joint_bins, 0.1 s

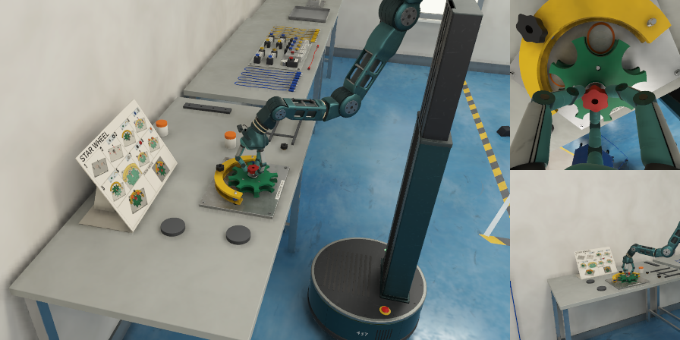R joints -34 22 79 -9 -60 -162, 499 276 88, 1 6 -100, -94 -33 -3, 37, tips 0 -26 152, 23 13 152, -23 14 151. Torso joints 820. Base. Camera 175 1687 1053, 18 -81 -56, -97 -23 2

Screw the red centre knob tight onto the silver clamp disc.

127 129 126 122 128 138 37 128 128 128 128 128 128 128 128 128 128 128 128 128
